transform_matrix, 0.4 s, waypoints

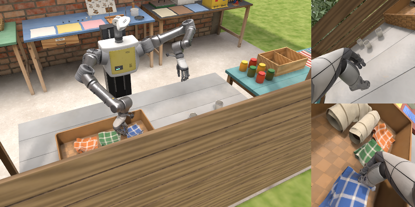R 733 -211 32, 0 38 -93, 1 -93 -38, 0, tips 17 40 135, 25 54 136, 6 57 136, -11 52 132. L 499 336 187, 0 0 -100, -100 0 0, 50, tips 13 -18 134, 25 -84 136, 6 -84 135, -11 -84 131. Base. Camera 1848 -509 1188, -71 33 -62, 42 91 0
right matrix: 1.000 0.007 0.003 0.733 0.006 -0.926 0.377 -0.211 0.005 -0.377 -0.926 0.032; gripper: 0.000; thumb: 0.017 0.040 0.135; index: 0.025 0.054 0.136; middle: 0.006 0.057 0.136; ring: -0.011 0.052 0.132
left matrix: 0.003 -1.000 -0.004 0.499 -1.000 -0.003 -0.001 0.336 0.001 0.004 -1.000 0.187; gripper: 0.050; thumb: 0.013 -0.018 0.134; index: 0.025 -0.084 0.136; middle: 0.006 -0.084 0.135; ring: -0.011 -0.084 0.131
base: 0.000 0.000 0.000

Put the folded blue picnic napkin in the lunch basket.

right matrix: 1.000 0.008 0.005 0.733 0.005 -0.930 0.368 -0.213 0.007 -0.368 -0.930 0.033; thumb: 0.016 0.041 0.132; index: 0.025 0.063 0.135; middle: 0.006 0.067 0.135; ring: -0.011 0.069 0.132
left gripper: 0.049; ring: -0.011 -0.085 0.131
